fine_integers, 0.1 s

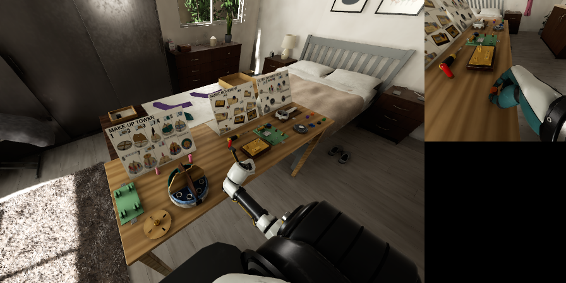R 405 -479 66, 56 -12 -82, -20 -98 0, 3, tips 15 35 124, 15 63 125, 6 44 72, -10 41 64, -21 39 58. Base. Head -34 43. Camera 60 -52 741, 60 -41 -68, -56 -83 0
40519,-47898,6602,29213,-2962,9243,325,1511,3504,12395,1521,6299,12495,619,4359,7213,-953,4058,6378,-2073,3903,5759,0,0,0,-6000,7494

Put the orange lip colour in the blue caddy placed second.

40480,-47855,6659,29214,-2962,9246,0,1900,6863,10750,2139,3034,10912,619,4357,6923,-953,4057,6088,-1999,3891,5595,-12,-9,0,-5997,7496
